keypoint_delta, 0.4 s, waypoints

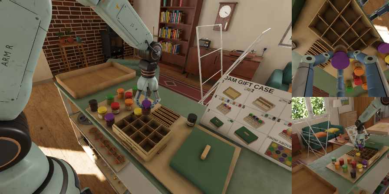R 17 374 511, 0 100 0, -88 0 47, 40, tips 0 -28 145, 24 14 145, -24 14 145. Base. Camera 533, 2 55 84, 100 -4 0

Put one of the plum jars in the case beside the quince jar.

R500522501487500505513501491t500522490i473485485m528484484 B500500500
